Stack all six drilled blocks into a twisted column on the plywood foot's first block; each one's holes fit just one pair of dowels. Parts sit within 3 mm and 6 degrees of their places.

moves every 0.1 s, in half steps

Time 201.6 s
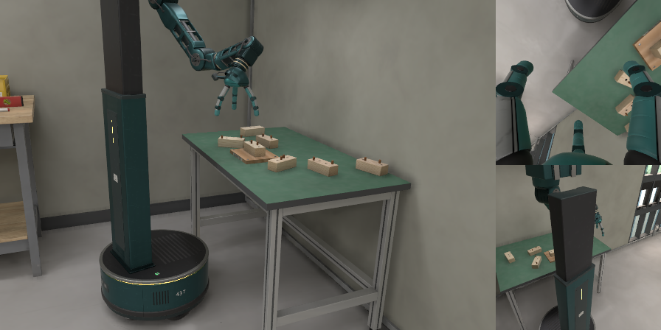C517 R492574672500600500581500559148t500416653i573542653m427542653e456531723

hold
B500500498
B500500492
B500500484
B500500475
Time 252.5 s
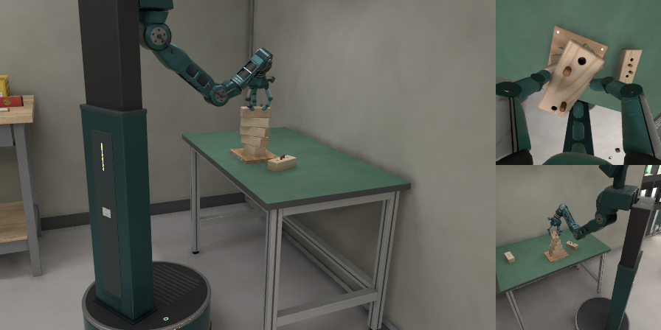C517 R515586758500600504522504403061t500443652i526515649m474515649e471565711

R558438496498512499500t500486500i525515503m474515503
R582470487497522500500t500484500i527515502m473515502
R596510475497528500500i519511501m481511501
R591550458499530502500t500497500i510506500
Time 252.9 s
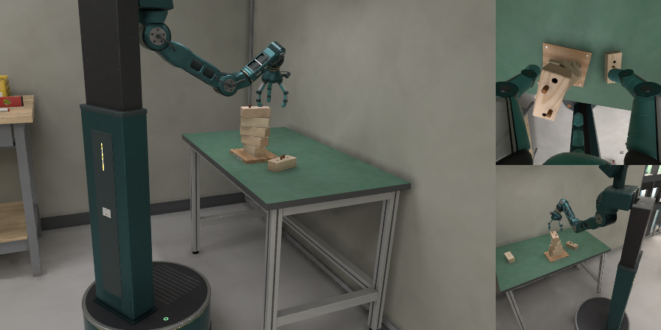C517 R530580755499600502509502400114t500427653i552530653m447530653e480555711

R576576445498528499500t500502500
R554594431498526499500t500504500
R535602424500524497500t500504500
R516604419500524497500t500504500
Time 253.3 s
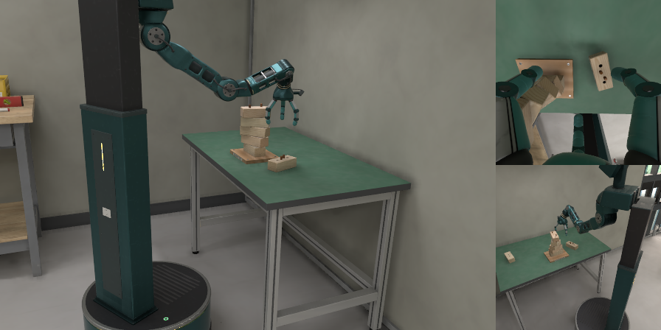C517 R542597742499600501490501401117t500430653i556533653m444532653e481558702

R503604420498524499500t500504500
R494598425498522499500
R489592432498518499500
R489574452498512499500
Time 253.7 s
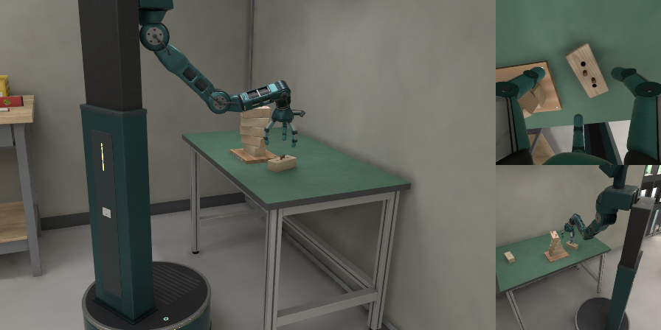C517 R541619725500600500473500404115t500434653i557533653m444532653e474569693

R492556471
R497530490500502500500
R500512497
hold
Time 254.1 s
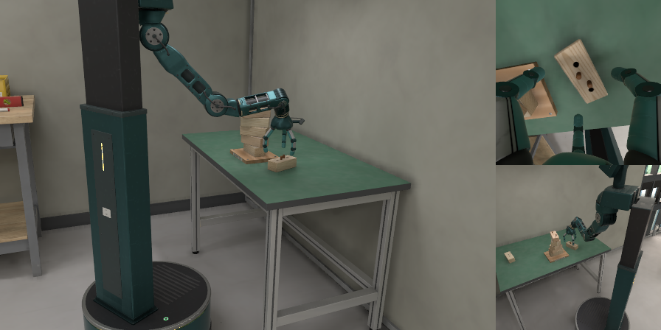C517 R540625723500600500472500404115t500434653i557533653m444532653e471572691

hold
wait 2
R500516500t500505500i496498500m504498500
R500536500t500511500i491495500m509495500
R500554500t500511500i490494500m510494500
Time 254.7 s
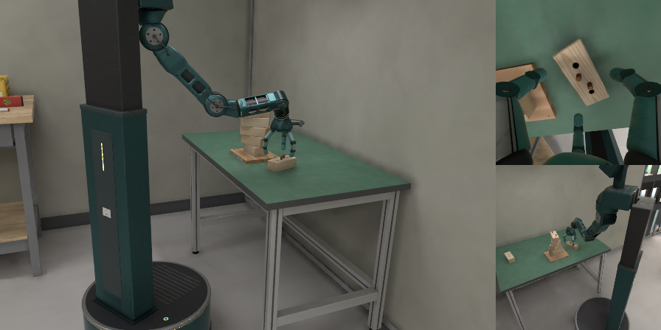C517 R540628723500600500472500404106t500439653i553531653m447530653e471572691

R500560500t500508500i490494500m510494500
R500552500t500505500i490494500m510494500
R500538500t500504500i490494500m510494500
R502520501t500505500i490494500m510494500
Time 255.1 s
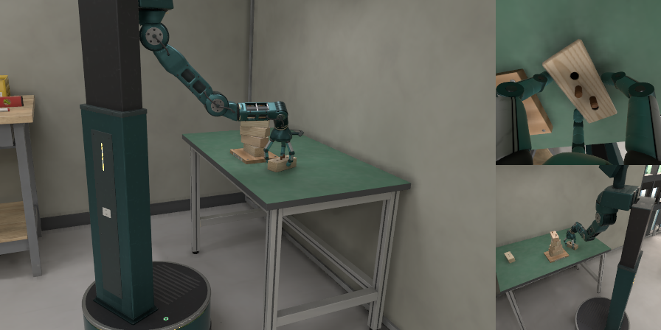C517 R540639722500600500472500404081t500448653i541524653m460523653e472572691

Rt500509500i501501500m501500500
Rt500512500
Rt500504499i493496498m507496498
Rt500510497i479488494m520489494
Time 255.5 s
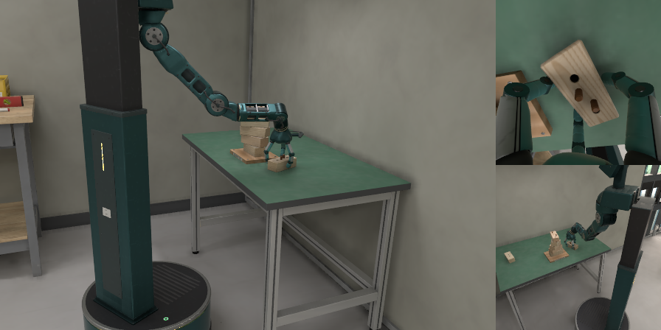C517 R540640723500600500472500404074t500457653i542524653m462522653e472571691

Rt500518495i467481489m530483489
R500494500t500521494i465480487m531482487
R499472502i464479487m527484488
R499444502
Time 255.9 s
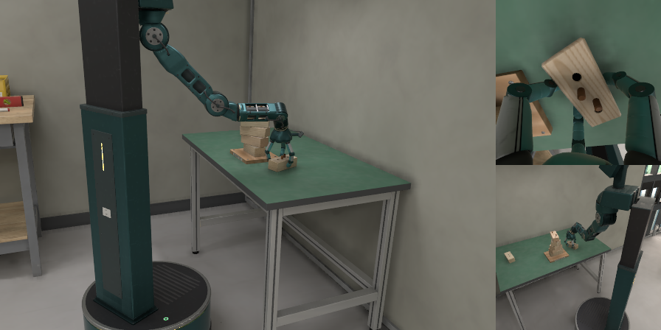C517 R540639723500600500472500404061t500466650i543525653m472516651e471572691

R495414506t500511496i462478486m523487489
R492392511
R487380518500502500500
R485378524499504502500
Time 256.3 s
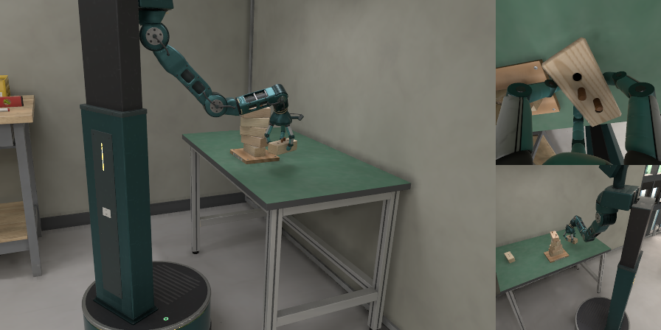C517 R539618725501600501471501404060t500467650i543525653m472516650e471572692

R478380533499506502500
R472382541497506500500
R464388551498508499500
R458394559500508500500
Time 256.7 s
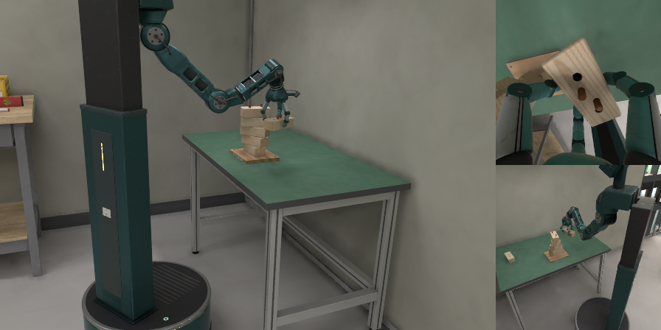C517 R534597731501600500468500405060t500467650i543525653m472516650e473569698

R452404567499508502500
R446414575499510502500
R442426584497510500500
R438438589498510499500
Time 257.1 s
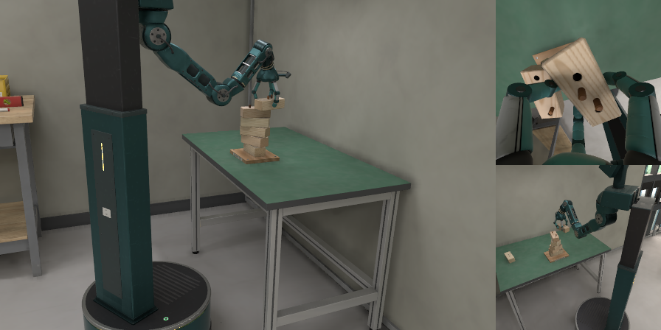C517 R523576747501600499461499408060t500467650i543525653m472516650e473564709

R437460588498512499500
R439480584500514500500
R455502564500510500500
R473516540
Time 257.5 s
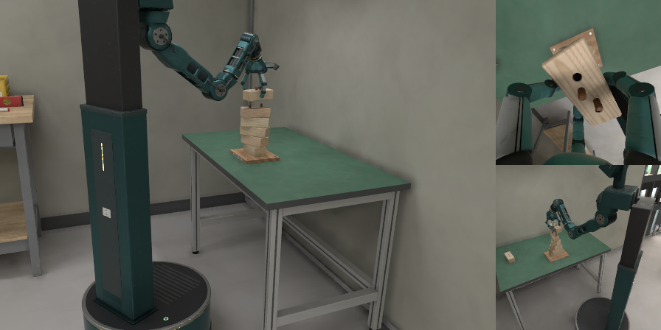C517 R511571764501600498453499412060t500467650i543525653m472516650e468561721

R488518516500502500500
R498510503
hold
hold
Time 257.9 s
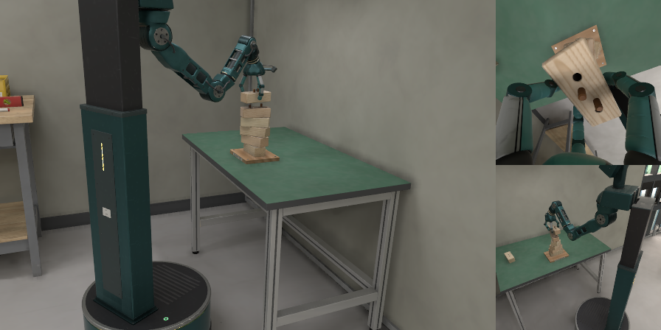C517 R510574766501600498452499412060t500467650i543525653m472516650e466563722

hold
hold
R500504500500498500500
R500508500498496499500
R500510500
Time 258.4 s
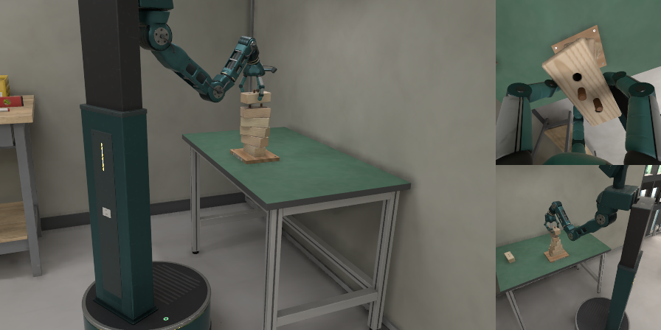C517 R510575766501600498453499412060t500467650i543525653m472516650e465563721

R500508500
R500506500
R500504500
R498504499
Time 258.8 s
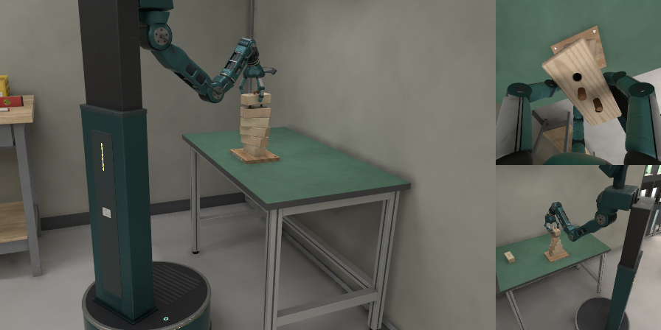C517 R510576766502600498454499411060t500467650i543525653m472516650e465564721

R498506499
R500508500
R500510500
R500510500
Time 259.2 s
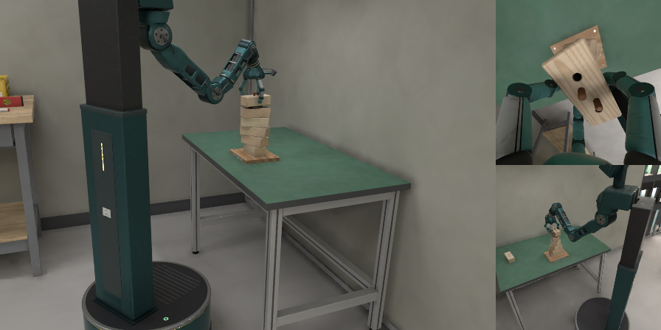C517 R510578766502600497454498411060t500467650i543525653m472516650e464565720

R500510500
R500510500
R500508500
R500504500500498500500
